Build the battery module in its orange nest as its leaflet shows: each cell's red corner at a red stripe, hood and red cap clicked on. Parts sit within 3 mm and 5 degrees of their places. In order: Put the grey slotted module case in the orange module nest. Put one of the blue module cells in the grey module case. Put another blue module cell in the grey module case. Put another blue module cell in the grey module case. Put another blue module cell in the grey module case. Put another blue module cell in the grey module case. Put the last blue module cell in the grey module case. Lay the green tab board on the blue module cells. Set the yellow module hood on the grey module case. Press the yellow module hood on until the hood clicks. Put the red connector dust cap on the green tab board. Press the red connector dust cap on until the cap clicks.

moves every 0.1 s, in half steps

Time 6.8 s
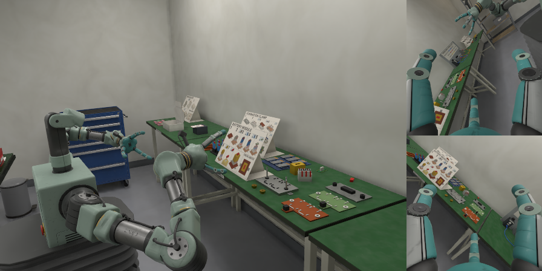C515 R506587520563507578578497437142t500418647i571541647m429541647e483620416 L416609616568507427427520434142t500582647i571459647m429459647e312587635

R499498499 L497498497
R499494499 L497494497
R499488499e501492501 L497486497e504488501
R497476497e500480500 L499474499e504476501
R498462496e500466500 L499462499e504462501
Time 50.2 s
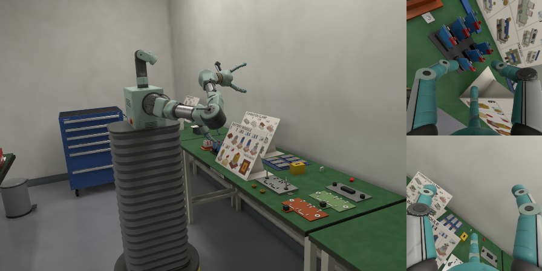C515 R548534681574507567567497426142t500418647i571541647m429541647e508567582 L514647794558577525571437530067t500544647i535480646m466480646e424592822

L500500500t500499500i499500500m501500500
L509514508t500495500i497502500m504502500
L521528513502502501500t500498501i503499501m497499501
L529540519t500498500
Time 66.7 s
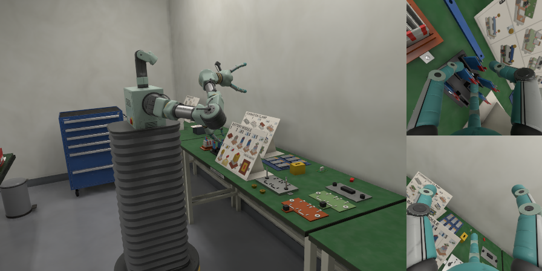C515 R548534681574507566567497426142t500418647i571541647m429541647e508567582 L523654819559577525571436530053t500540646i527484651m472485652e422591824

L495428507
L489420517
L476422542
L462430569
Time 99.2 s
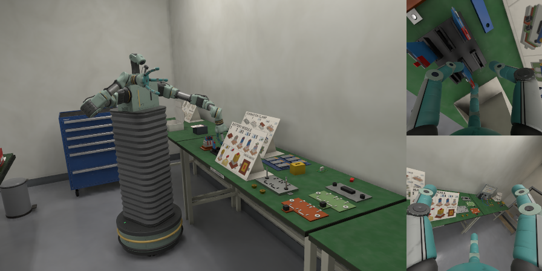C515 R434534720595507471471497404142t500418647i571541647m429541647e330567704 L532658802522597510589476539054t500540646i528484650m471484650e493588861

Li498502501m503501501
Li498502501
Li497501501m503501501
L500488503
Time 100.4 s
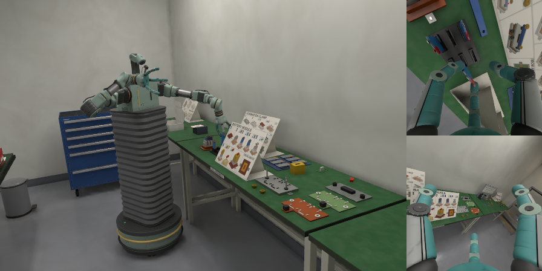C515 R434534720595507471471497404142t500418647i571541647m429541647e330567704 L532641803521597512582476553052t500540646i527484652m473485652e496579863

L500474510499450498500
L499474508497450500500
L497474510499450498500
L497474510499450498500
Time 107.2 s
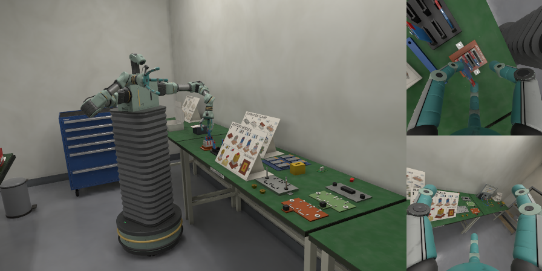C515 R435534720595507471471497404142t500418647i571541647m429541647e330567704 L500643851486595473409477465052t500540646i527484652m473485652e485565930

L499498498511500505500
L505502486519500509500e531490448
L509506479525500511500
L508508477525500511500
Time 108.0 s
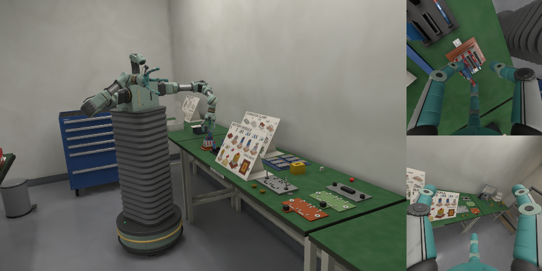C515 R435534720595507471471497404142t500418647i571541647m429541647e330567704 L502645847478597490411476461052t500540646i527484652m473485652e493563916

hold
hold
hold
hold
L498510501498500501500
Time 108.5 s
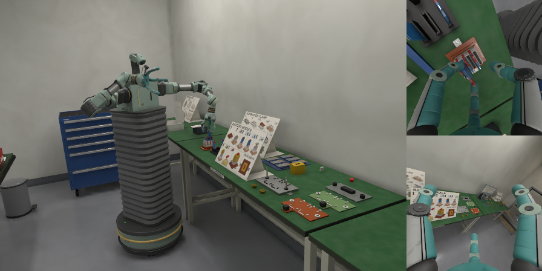C515 R435534720595507471471497404142t500418647i571541647m429541647e330567704 L502645847479597490411476461052t500540646i527484652m473485652e493563916

L500526503498500504500
L502542503497502507500
L504550502
L504546502498502504500
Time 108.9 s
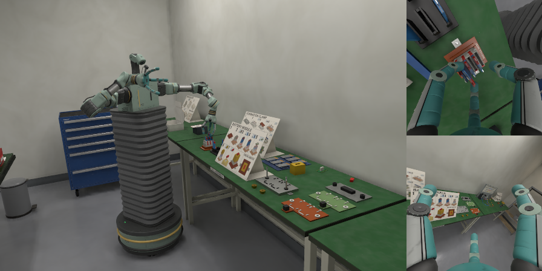C515 R434534721595507471471497404142t500418647i571541647m429541647e330567704 L502651847476596489411473462052t500540646i527484652m473485652e493566914

L501538502498500504500
L500522503
hold
L498502501
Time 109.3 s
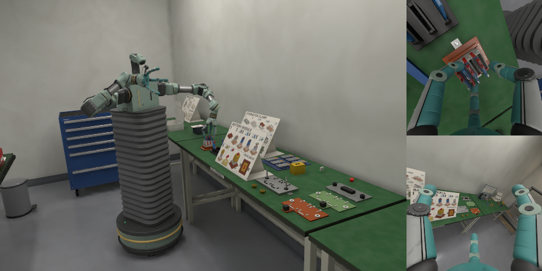C515 R435534720595507471471497404142t500418647i571541647m429541647e330567704 L503656847474596488412471462052t500540646i527484652m473485652e493569913

hold
hold
hold
hold
Li503498499m497498499
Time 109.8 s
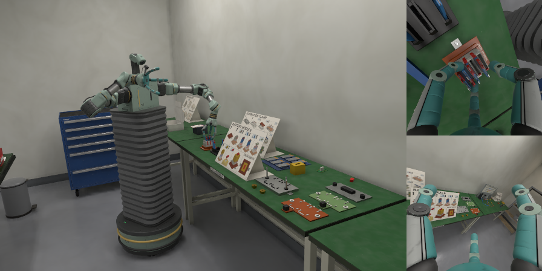C515 R435534720595507471471497404142t500418647i571541647m429541647e330567704 L503656847474596488412471462052t500540646i527484652m473485652e493569913

hold
hold
Li503498500m496498500
Li503499499m498498499
Li503499499m498498499
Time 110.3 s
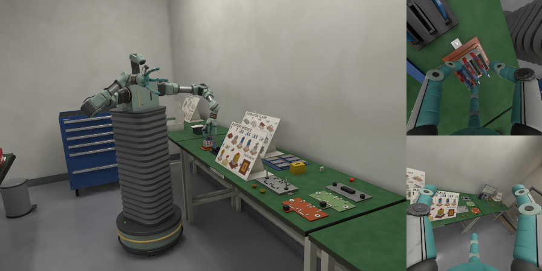C515 R435534720595507471471497404142t500418647i571541647m429541647e330567704 L503656847474596488412471462059t500540646i531482651m469482651e493569913

Li503499499m498498499
Lm497499499
Li502498499m497499499
Li502498499m497499499
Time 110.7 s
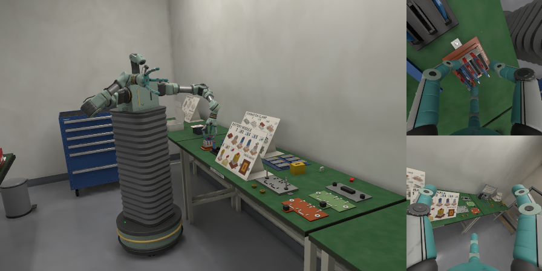C515 R435534720595507471471497404142t500418647i571541647m429541647e330567704 L503656847474596488412471462062t500540646i534481650m466481650e493569913

Li502498499
Li502499499m498498499
Li503499499m498499499
Li502499499m499499499
Li500500499m500500499
hold
L497496500m501501499
Li499501499m502501499
Li499501499
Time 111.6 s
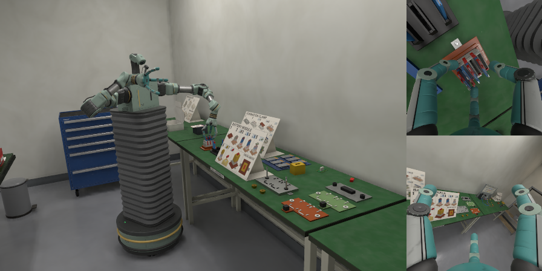C515 R435534720595507471471497404142t500418647i571541647m429541647e330567704 L503656847474596488412471462065t500540646i535480647m465480647e493569913

Li499501499
Li499500499
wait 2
L498478501
L496458501
L485434496500500497500
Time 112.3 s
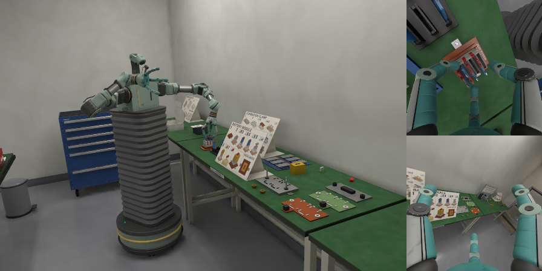C515 R435534720595507471471497404142t500418647i571541647m429541647e330567704 L503654847474596488412471462064t500540646i534480646m466480647e493568914

L465422489504500495500
L437422471509500489500
L415428451515502484500
L412438423518502480500
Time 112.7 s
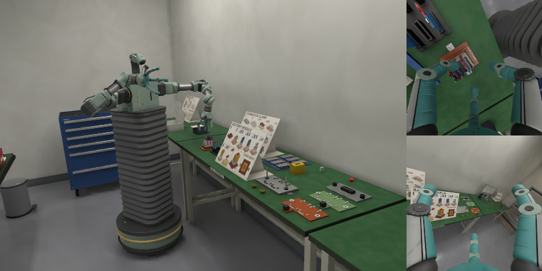C515 R435534721595507471471497404142t500418647i571541647m429541647e330567704 L495642844479597492410478461064t500540646i534480646m466480647e494561913

L423446400519502479500
L446458381519500479500
L466468371518500480500
L486480375514500482500
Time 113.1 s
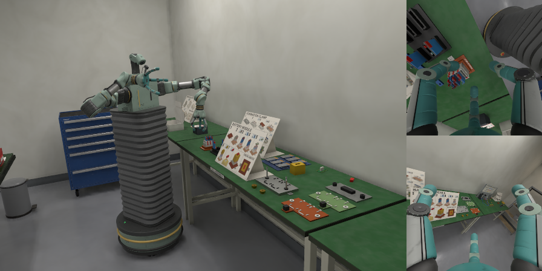C515 R435534720595507471471497404142t500418647i571541647m429541647e330567704 L485634823492600504408494461064t500540646i534480646m466480647e499553890

L498488388512500486500
L503492412507500490500
L505494435504500492500
L503496463
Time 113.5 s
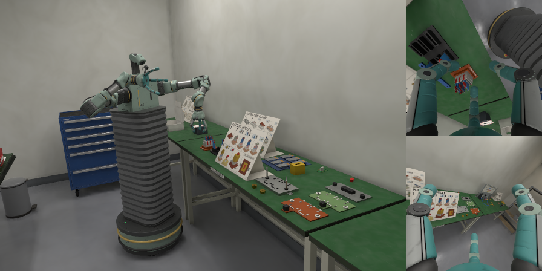C515 R434534720595507471471497404142t500418647i571541647m429541647e330567704 L485633809498600509408502460064t500540646i534480646m466480647e498550869

hold
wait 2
L500498503500500500500
hold
hold
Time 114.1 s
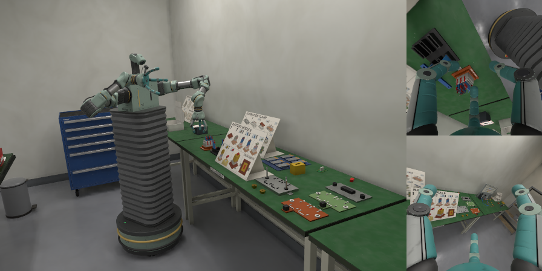C515 R434534720595507471471497404142t500418647i571541647m429541647e330567704 L486633807499600509408503460064t500540646i534480646m466480647e498550867

B503499504
B511497514
B523495529
B533492542
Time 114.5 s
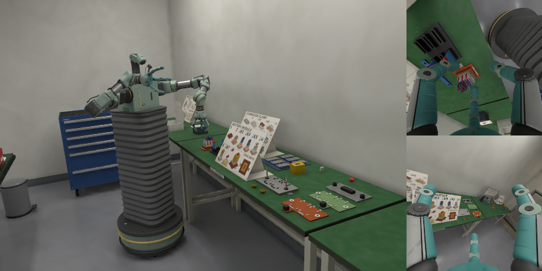C515 R444533720597507476477496403142t500418647i571541647m429541647e339567698 L491633810499600509411503455064t500540646i534480646m466480647e500550868

B540491551
B543491554
B542491552
B536492545
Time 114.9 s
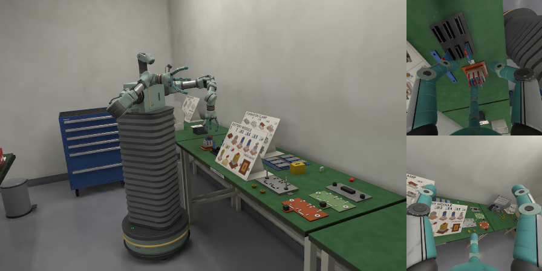C515 R478535718599508492492497400142t500418647i571541647m429541647e374567683 L509634814496599509419502442064t500540646i534480646m466480647e507550875

B526494534
B513497518
hold
hold
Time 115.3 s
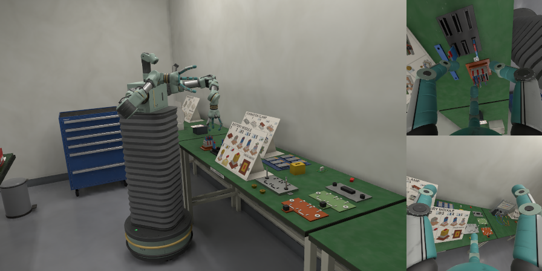C515 R486534721600507496496497400142t500418647i571541647m429541647e388566678 L513634818496600509421502438064t500540646i534480646m466480647e509549879

hold
hold
hold
hold
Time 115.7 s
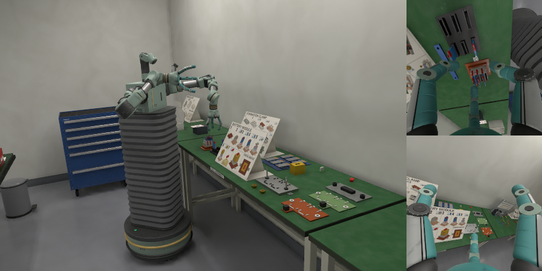C515 R485534721600507496496497400142t500418647i571541647m429541647e388567678 L513634818496600509421503438064t500540646i534480646m466480647e509550878

hold
hold
R493494505 L496496501
L506496493496502506500
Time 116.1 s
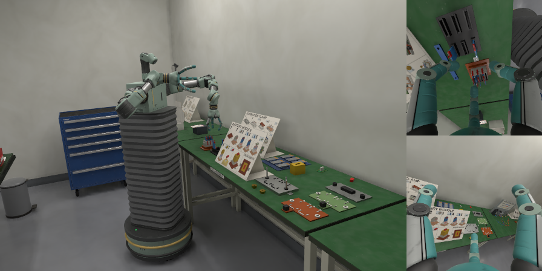C515 R485534721600507496496497400142t500418647i571541647m429541647e388567678 L513633818496600509421502438064t500540646i534480646m466480647e509550879

R501498502 L520498479492504512500
L535498467486506520500
L542500460482508526500
L546504463475512531500
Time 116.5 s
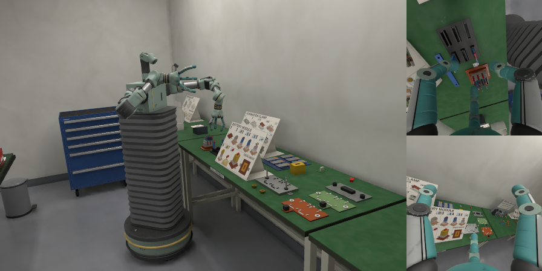C515 R486534720600507496496497400142t500418647i571541647m429541647e388567678 L518633812485599502420489442064t500540646i534480646m466480647e509553877

L542508471472512534500
L534516487471514537500
L524520501469514538500
L510528520469514538500
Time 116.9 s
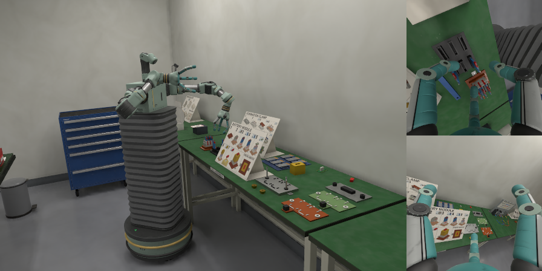C515 R485534721600507496496497400142t500418647i571541647m429541647e388567678 L523636809464593488421463452064t500540646i534480646m466480647e510563875

L498532533469512536500
L486534546472512532500
L479534551474510527500
L477528547478508521500
